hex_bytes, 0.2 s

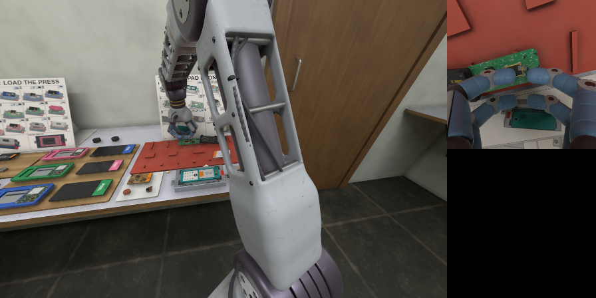R -178 335 599, 1 100 10, -100 0 10, 11, tips 18 -14 131, 18 14 131, -18 14 130, -18 -14 130. Base. Head -41 34. Camera 368, 0 56 83, 100 0 0

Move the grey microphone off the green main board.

7F08118118167F882BE95800800800800800800800800800800800800800800800800800
